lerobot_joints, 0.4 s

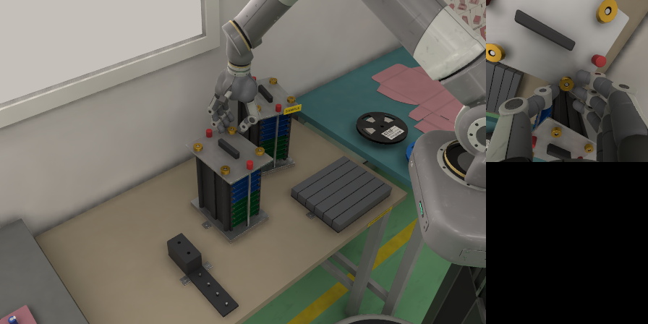R joints 29 50 -10 90 4 43 -39, 573 -360 1028, 8 -2 -100, 95 -31 8, 26, tips 0 -26 176, 30 24 178, 0 23 178, -30 23 178. Torso joints 972. Base. Camera 419 706 1826, 9 -75 -66, -99 -13 1
{"j1.pos": 28.5, "j2.pos": 50.2, "j3.pos": -10.0, "j4.pos": 89.9, "j5.pos": 4.2, "j6.pos": 42.8, "j7.pos": -39.4, "grip.pos": 17, "thumb_x.pos": 0.0, "thumb_y.pos": -26.2, "thumb_z.pos": 175.9, "index_x.pos": 30.3, "index_y.pos": 23.6, "index_z.pos": 178.1, "middle_x.pos": 0.0, "middle_y.pos": 23.2, "middle_z.pos": 177.6, "ring_x.pos": -30.3, "ring_y.pos": 23.2, "ring_z.pos": 178.0, "t1.pos": 972.5, "forward.pos": 0.0, "left.pos": 0.0, "turn_left.pos": 0.0}

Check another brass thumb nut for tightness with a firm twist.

{"j1.pos": 28.4, "j2.pos": 48.6, "j3.pos": -10.2, "j4.pos": 90.4, "j5.pos": 3.4, "j6.pos": 44.2, "j7.pos": -39.9, "grip.pos": 17, "thumb_x.pos": 0.0, "thumb_y.pos": -25.6, "thumb_z.pos": 175.9, "index_x.pos": 30.3, "index_y.pos": 23.3, "index_z.pos": 178.1, "middle_x.pos": 0.0, "middle_y.pos": 23.1, "middle_z.pos": 177.5, "ring_x.pos": -30.3, "ring_y.pos": 22.9, "ring_z.pos": 177.7, "t1.pos": 972.5, "forward.pos": -0.1, "left.pos": 0.0, "turn_left.pos": 0.0}
